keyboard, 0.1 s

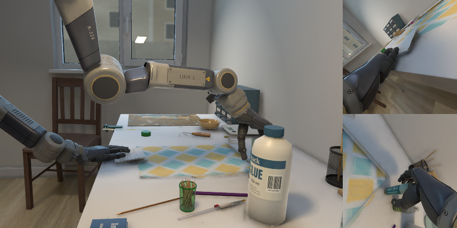R 246 257 729, 6 98 -17, 93 0 36, 56, tips 15 12 124, 21 82 125, 4 83 125, -13 83 122, -28 85 109. L -207 386 868, 29 89 34, -58 45 -68, 29, tips 52 -105 74, 27 -143 96, 4 -153 102, -18 -145 98, -40 -125 83. Camera 1071, 0 20 98, 100 -2 0

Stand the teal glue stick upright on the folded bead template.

R> x1 thumb 0 3 0 index 0 -3 0 middle 0 -3 0 ring 0 -2 0 little 0 -3 0 L> x1
